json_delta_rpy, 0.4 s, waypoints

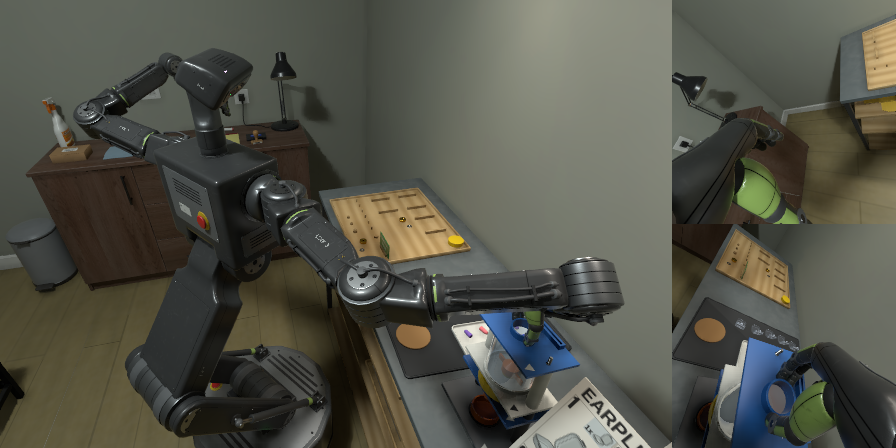R 158 -714 272, 2 -2 -100, 84 54 1, 39, tips 15 20 124, 23 74 125, 6 74 125, -10 43 56, -22 42 51. L 312 482 386, 0 0 -100, -100 0 0, 96, tips 15 12 123, 21 -106 124, 4 -106 125, -13 -107 122, -28 -104 102. Base. Camera -415 -793 815, 61 57 -55, 67 -74 -3

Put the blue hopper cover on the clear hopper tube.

{"right": {"position": {"x": -0.8, "y": -0.1, "z": -0.1}, "rotation": {"roll": 0.1, "pitch": -0.1, "yaw": -0.1}, "grip": 0.58, "thumb": {"thumb_x": -0.2, "thumb_y": -8.8, "thumb_z": 0.1}, "index": {"index_x": 0.1, "index_y": 9.2, "index_z": 0.4}, "middle": {"middle_x": 0.0, "middle_y": 8.8, "middle_z": 0.2}, "ring": {"ring_x": 0.0, "ring_y": -2.0, "ring_z": 2.5}, "little": {"little_x": 0.5, "little_y": -2.0, "little_z": 2.0}}, "left": {"position": {"x": 0.1, "y": 0.3, "z": -0.3}, "rotation": {"roll": 0.0, "pitch": 0.1, "yaw": 0.0}}, "base": {"forward": 0.5, "left": 0.6, "turn_left": 0.0}}
